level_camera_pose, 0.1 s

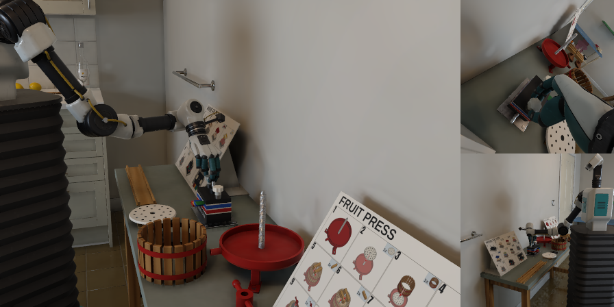R -61 476 1395, 1 100 1, 48 1 -88, 26, tips 15 25 125, 25 65 126, 6 66 125, -10 43 56, -22 42 51. Base. Camera 596, 0 27 96, 100 -1 0
R485619599501600501548501412026t500500500i500500500m500500500r500500500l500500500 B500500500

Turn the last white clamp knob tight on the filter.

R485619599500600500505500400011t504520495i498487496m500490496l501500500
